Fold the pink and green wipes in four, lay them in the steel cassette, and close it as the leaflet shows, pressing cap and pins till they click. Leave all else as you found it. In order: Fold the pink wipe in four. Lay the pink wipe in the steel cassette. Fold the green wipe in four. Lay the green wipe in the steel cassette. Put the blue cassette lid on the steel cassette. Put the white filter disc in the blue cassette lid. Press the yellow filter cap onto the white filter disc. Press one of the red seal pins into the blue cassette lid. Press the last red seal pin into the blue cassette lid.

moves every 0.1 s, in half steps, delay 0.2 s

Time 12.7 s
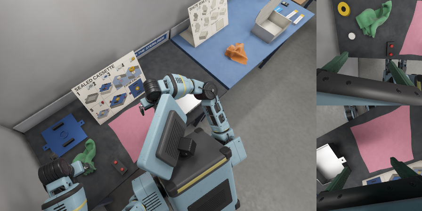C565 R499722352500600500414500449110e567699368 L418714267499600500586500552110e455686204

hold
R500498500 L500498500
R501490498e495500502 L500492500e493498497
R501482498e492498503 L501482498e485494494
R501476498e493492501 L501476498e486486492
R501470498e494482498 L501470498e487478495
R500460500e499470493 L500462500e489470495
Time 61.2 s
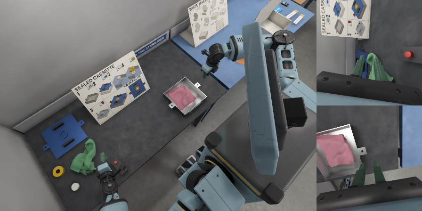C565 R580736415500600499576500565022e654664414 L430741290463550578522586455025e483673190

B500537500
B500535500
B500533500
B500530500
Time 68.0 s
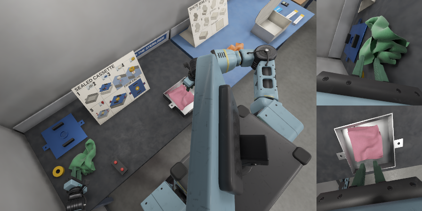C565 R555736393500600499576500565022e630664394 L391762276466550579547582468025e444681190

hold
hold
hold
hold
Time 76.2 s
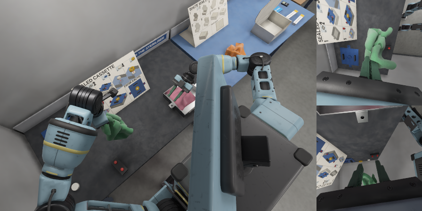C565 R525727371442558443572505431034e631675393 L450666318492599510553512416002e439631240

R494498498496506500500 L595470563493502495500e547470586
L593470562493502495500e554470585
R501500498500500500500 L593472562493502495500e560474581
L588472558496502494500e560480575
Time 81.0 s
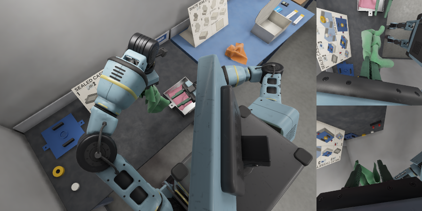C565 R528709356415514449551500414044e650684384 L493653345501600500551500414002e463618277

hold
R500500500
hold
hold
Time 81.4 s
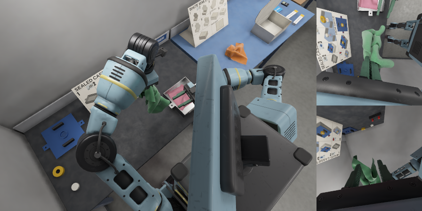C565 R529707355414510450551500414044e651685383 L492653345501600500551500414002e463618277

hold
hold
hold
hold
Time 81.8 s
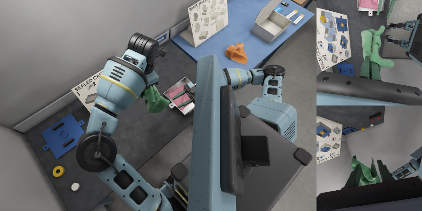C565 R529707355414510450551500414044e651685383 L492653345501600500551500414002e463618277

hold
hold
R480494485494498510500
R460490471486496522500
R443486459478496532500
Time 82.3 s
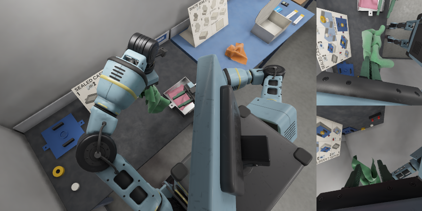C565 R529707355414510450551500414044e651685383 L492653345501600500551500414002e463618277

R435480454474496541500e434652445
R437482454479498535500e428636438
R444490462488500519500e438590451
R450494469e447552472
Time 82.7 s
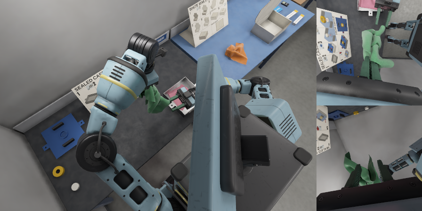C565 R518704347417484447554500416044e641709377 L492653345501600500551500414002e463618277

R458500472e456534482
R473502482
R490498494500500500500
R498500499
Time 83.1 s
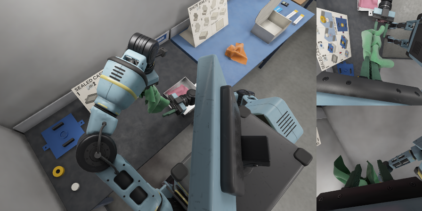C565 R507703340419474448554500416044e629724369 L492653345501600500551500414002e463619277

hold
hold
hold
hold
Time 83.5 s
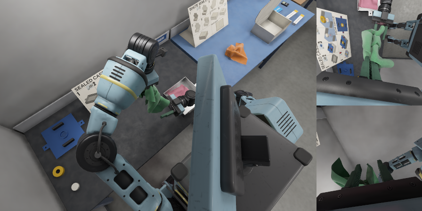C565 R505703339419474448554500416044e627724369 L492653345501600500551500414002e463618277

hold
R499500497500500500460
R497498497500500500460e494508493
R496498498500500500463e495508491
Re497502497
hold
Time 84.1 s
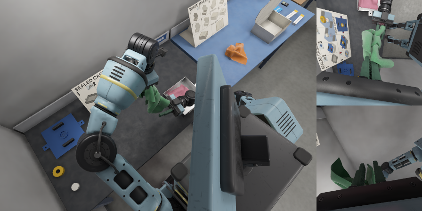C565 R505703339419474448554500416015e627725368 L492653345501600500551500414002e463618277

hold
hold
R500498500501500498500 L498500499
R505488509510498487500e508460538 L489500491504500495500
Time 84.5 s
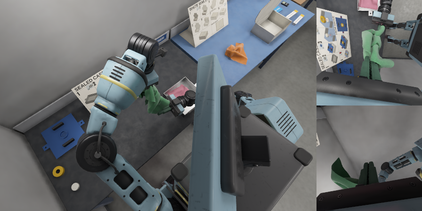C565 R505703339419474448554500416002e626725368 L492653345501600500551500414002e463618277

R509478519520498473500e514420571 L478502480506498490500
R512472524526496468500e513390583 L471504475507498488500
R513472525527496466500e510382576 L469506474508498486500
R515470528525498465500e504380564 L471506475510498487500
